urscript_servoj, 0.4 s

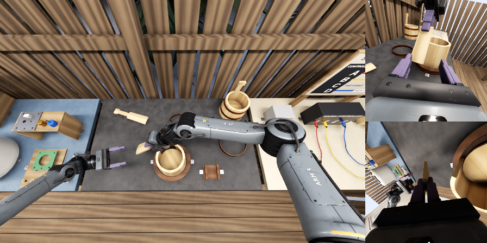R joints 67 12 -98 90 -39 -9 -13, 401 166 1015, -1 64 -77, -20 -76 -62, 12. L joints 15 65 -67 77 -5 66 -150, 358 301 966, 24 -97 -10, -97 -24 -1, 70. Torso joints 678. Base. Head 0 66. Camera 219 0 1708, 41 0 -91, 0 -100 0
servoj([1.1611, 0.2121, -1.7025, 1.5684, -0.6729, -0.1534, -0.2336]) # right
rq_move(221) # right
servoj([0.2636, 1.1292, -1.1626, 1.3518, -0.0944, 1.1524, -2.6093]) # left
rq_move(66) # left
set_torso([0.678])
set_base([0.000, 0.000, 0.0000])
set_head([-0.0007, 1.1521])

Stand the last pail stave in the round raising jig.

servoj([1.2117, 0.0721, -1.6301, 1.4843, -1.0585, -0.3642, 0.3459]) # right
rq_move(255) # right
servoj([0.5778, 1.1240, -1.4368, 1.2291, -0.3011, 1.1262, -2.7502]) # left
rq_move(120) # left
